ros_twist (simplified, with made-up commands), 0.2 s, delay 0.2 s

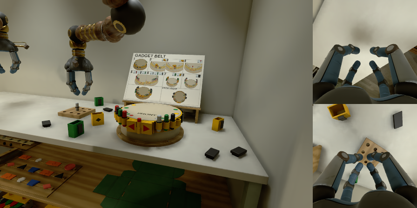R 611 0 134, -2 0 -100, 27 96 -1, 24, tips 0 -22 179, 22 0 179, 0 22 179, -22 0 179. L 641 519 215, 0 0 -100, 0 -100 0, 50, tips 0 35 179, 34 0 178, 0 -35 179, -35 0 179. Base. Camera -138 -578 303, 95 21 -25, 23 -97 4

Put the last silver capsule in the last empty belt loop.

right_twist: {linear: {x: 0.020, y: 0.049, z: -0.042}, angular: {x: 0.00, y: 0.00, z: 0.00}}
right_gripper: {position: 0.024}
right_thumb: {thumb_x: 0.000, thumb_y: 0.000, thumb_z: 0.000}
right_index: {index_x: 0.000, index_y: 0.000, index_z: 0.000}
right_middle: {middle_x: 0.000, middle_y: 0.000, middle_z: 0.000}
right_ring: {ring_x: 0.000, ring_y: 0.000, ring_z: 0.000}
left_twist: {linear: {x: 0.000, y: 0.000, z: 0.000}, angular: {x: 0.00, y: 0.00, z: 0.00}}
left_gripper: {position: 0.050}
left_thumb: {thumb_x: 0.000, thumb_y: 0.000, thumb_z: 0.000}
left_index: {index_x: 0.000, index_y: 0.000, index_z: 0.000}
left_middle: {middle_x: 0.000, middle_y: 0.000, middle_z: 0.000}
left_ring: {ring_x: 0.000, ring_y: 0.000, ring_z: 0.000}
cmd_vel: {linear: {x: 0.000, y: 0.000}, angular: {z: 0.00}}
